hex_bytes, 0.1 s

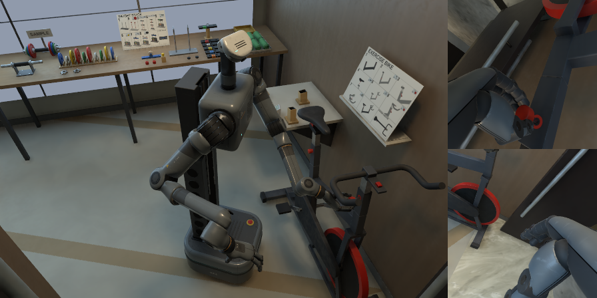R 46 1117 617, 0 100 0, 100 0 -3, 96, tips 17 -13 122, 29 106 123, 6 107 125, -18 107 121. L 559 1175 951, 97 -2 24, -22 -52 82, 19, tips 16 -32 123, 25 -68 125, 6 -67 125, -14 -62 121. Base. Camera 2011, -2 66 75, 100 3 0

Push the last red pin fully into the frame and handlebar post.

80080080080080080000080080080080080080080080080080080080080280081F800800800F4D800800800800800800800800800800800800800800800
